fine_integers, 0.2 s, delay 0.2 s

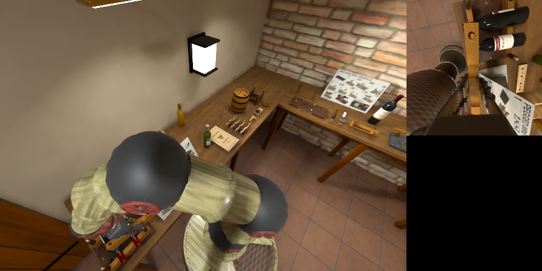R 350 209 1073, -2 -22 -97, 99 -13 1, 21. Base. Camera 26 135 1862, 42 -50 -76, -76 -65 0
35045,20947,107265,22398,19640,-2478,2119,0,0,0

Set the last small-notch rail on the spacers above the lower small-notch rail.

33963,29689,102845,21166,21040,-2224,0,12,4,-5
